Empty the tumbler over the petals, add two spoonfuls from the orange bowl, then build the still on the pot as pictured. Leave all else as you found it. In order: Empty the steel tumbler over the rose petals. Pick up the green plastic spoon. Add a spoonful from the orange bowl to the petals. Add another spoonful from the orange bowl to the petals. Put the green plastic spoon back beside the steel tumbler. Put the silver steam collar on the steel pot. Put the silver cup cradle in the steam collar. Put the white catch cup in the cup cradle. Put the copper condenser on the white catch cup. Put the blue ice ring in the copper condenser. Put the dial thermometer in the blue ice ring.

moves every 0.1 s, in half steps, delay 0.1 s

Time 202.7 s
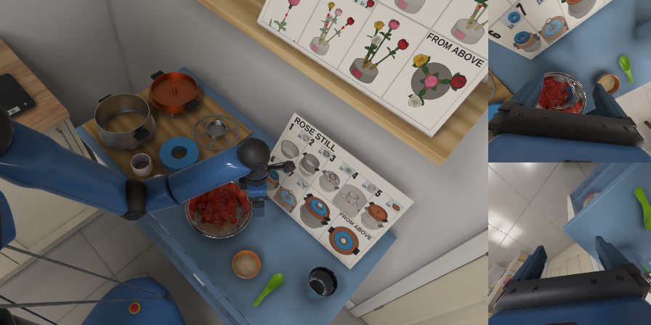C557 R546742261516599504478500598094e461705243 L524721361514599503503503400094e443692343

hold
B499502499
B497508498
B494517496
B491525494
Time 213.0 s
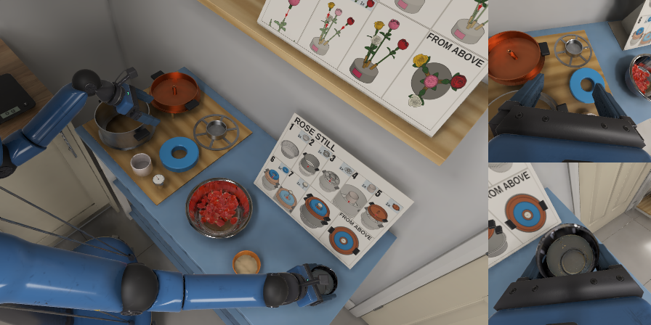C557 R573747310575562524531500405074e455684289 L439719438565572523533500406094e344705376

R460450528496490498500
R442454541494486498500
R432460551494482500500
R427464557492480500500
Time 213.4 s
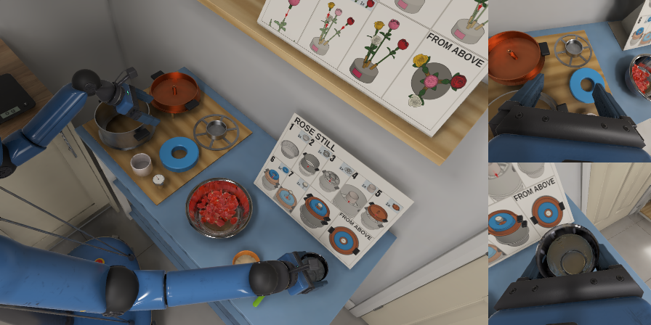C557 R563737317572563529539497408074e443692290 L439719438565572523533500406094e344705376

R423472559492478498500
R421476559492478500500
R421478561494480500500
R419480561494480500500
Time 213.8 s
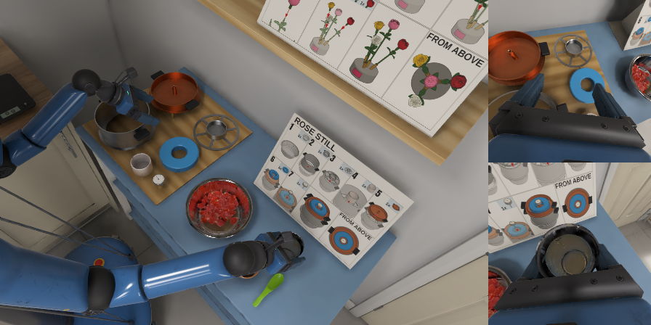C557 R546731330567565535553491416074e430698291 L439719438565572523533500406094e344705376

R419484561492478500500
R419484561492478500500
R419486561492478500500
R419488561492478500500
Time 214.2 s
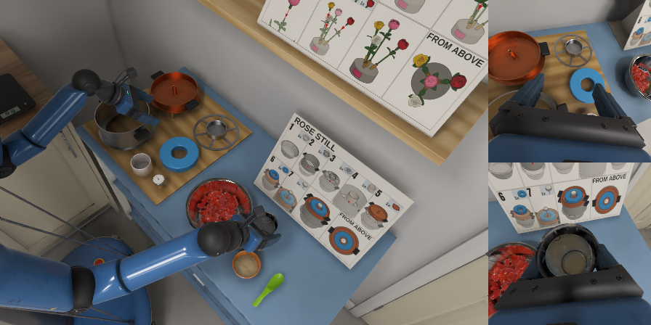C557 R528728343561567541565486425074e419702292 L439719438565572523533500406094e344705376

R419492561494478500500
R419498559494480500500
R426502555494482500500
R436502547494484500500
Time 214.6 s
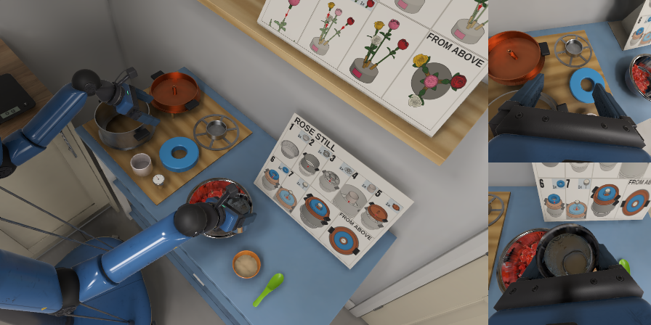C557 R513727355556569546575483436074e411704291 L439719438565572523533500406094e344705376

R456502534496488500500
R474502520498492500500
R488500508
hold
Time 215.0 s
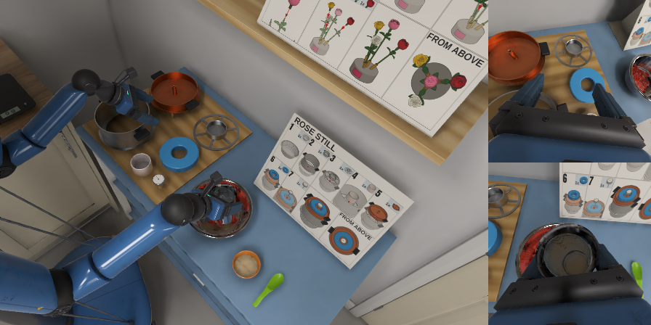C557 R502728363551571549580481444074e407704291 L439719438565572523533500406094e344705376

hold
hold
hold
hold
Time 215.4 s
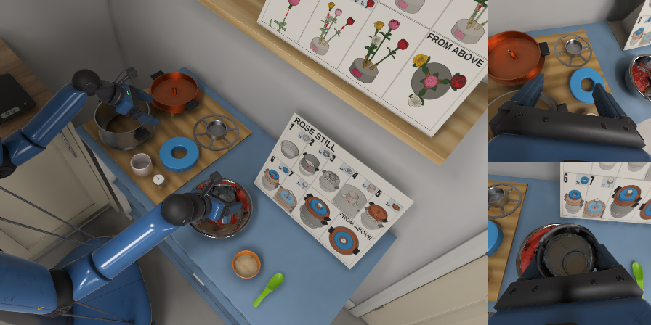C557 R502728363551571549580481444074e407704291 L439719438565572523533500406094e344705376

hold
hold
hold
hold
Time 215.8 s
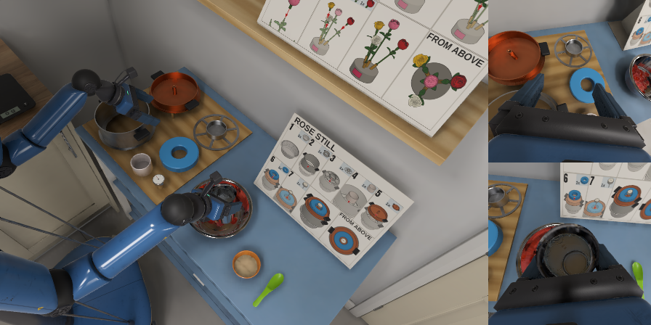C557 R502728363551571549580481444074e407704291 L439719438565572523533500406094e344705376

hold
R498498498494500498500
R500498498488500496500
R500498496480500492500
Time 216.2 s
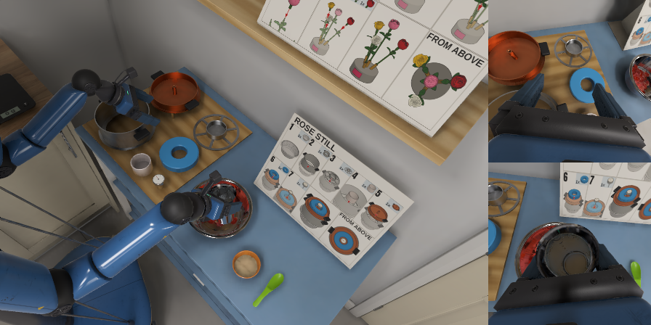C557 R502728363552572547580478444074e407704291 L439719438565572523533500406094e344705376

R500498492472500490500
R500498492468500490500
R502498492468500490500
R502498492470500490500
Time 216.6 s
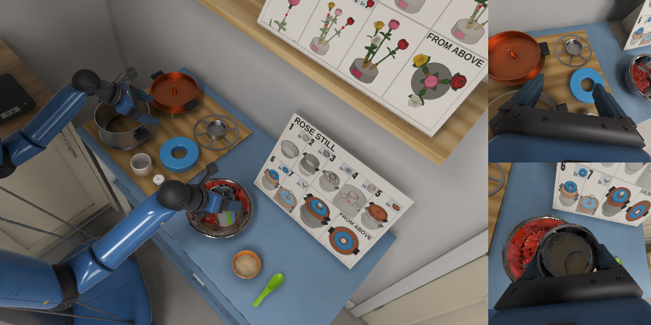C557 R502728361557576531578461451074e409704294 L439719438565572523533500406094e344705376

R500498494472500490500
R500500496472500490500
R500502498474500490500
R500502498474500492500
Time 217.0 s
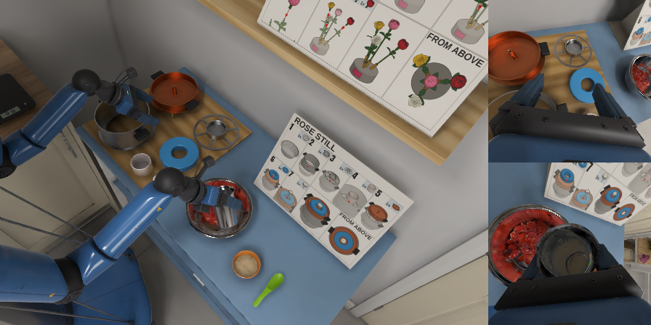C557 R503728360563576516575447460074e410703297 L439719438565572523533500406094e344705376

R500504496474500492500
R500504492476500492500
R502504490478500492500
R502504490476500492500
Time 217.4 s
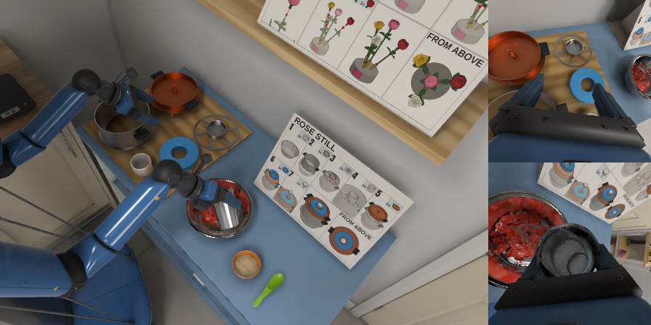C557 R503730359568573500570434473074e411703300 L439719438565572523533500406094e344705376

R502504490476500492500
R502504490476500492500
R502504490478500492500
R502502490478500492500
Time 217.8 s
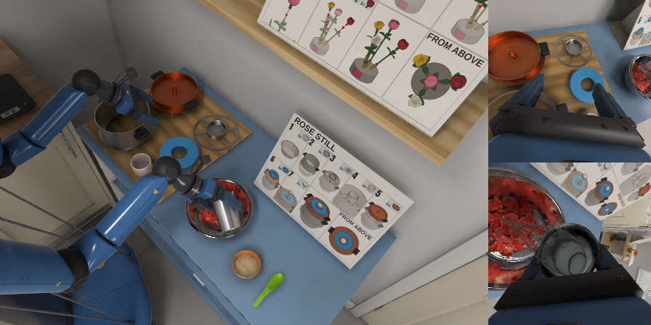C557 R504731357573567487566426486074e412702302 L439719438565572523533500406094e344705376

R502500490476500492500
R502498492476500492500
R502498492478500492500
R500496494476500492500
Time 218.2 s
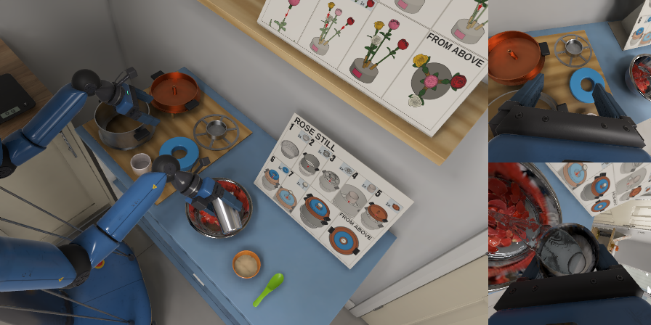C557 R505731355577559476561421499074e412701305 L439719438565572523533500406094e344705376

R500494498476500492500
R498492500476500492500
R498490502474500492500
R498488504474500490500
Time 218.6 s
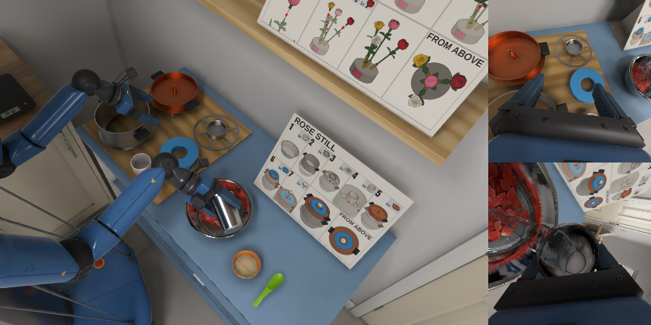C557 R505730354580549466556418515074e413701308 L439719438565572523533500406094e344705376

R498486504474500490500
R496488506474500492500
R498490506474500492500
R498490506474500492500
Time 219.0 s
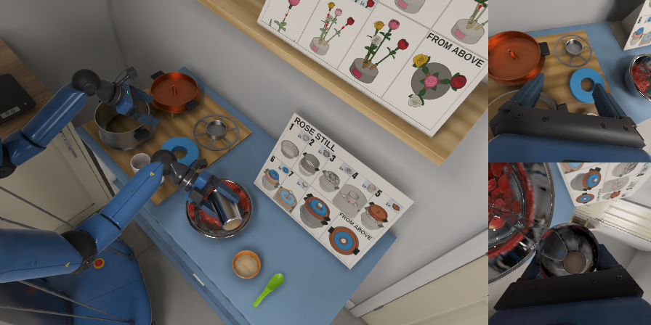C557 R504728356583535457550419531073e414699312 L439719438565572523533500406094e344705376

R496490508474500492500
R498490506478500492500
R498492504484500494500
R498494504490500496500
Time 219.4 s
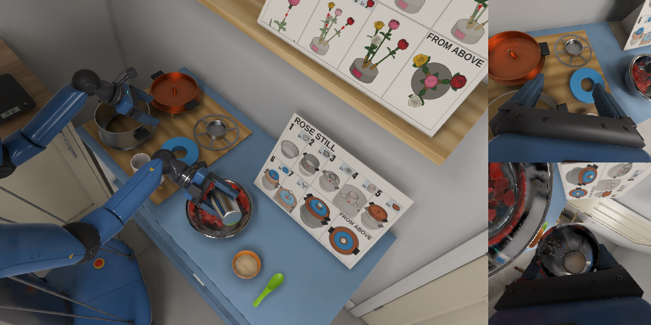C557 R504726357585521452545423546073e415697317 L439719438565572523533500406094e344705376

R498496502494500498500
hold
hold
hold
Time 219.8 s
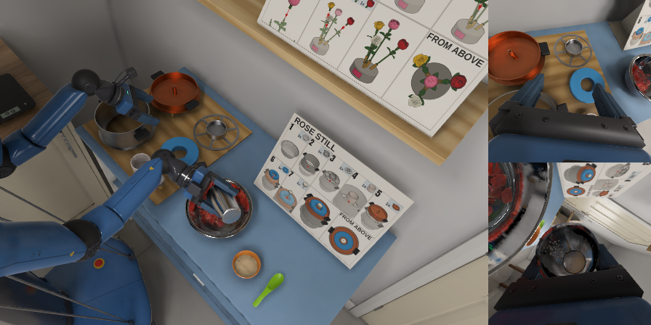C557 R504725357585518451544424549073e416696318 L439719438565572523533500406094e344705376

hold
hold
hold
R508502494504500500500
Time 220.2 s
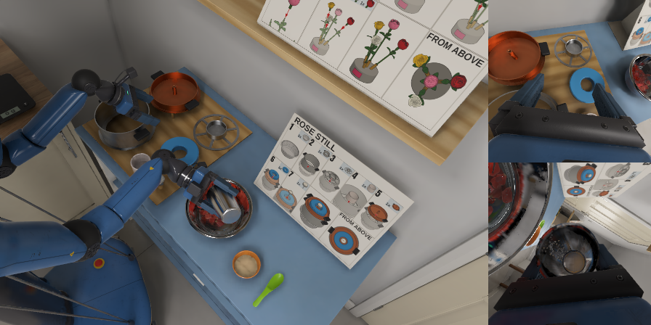C557 R504725357585518451544424549073e416696318 L439719438565572523533500406094e344705376

R516504486512502500500
R528508478524506500500
R538510472532506500500
R542510468534506500500
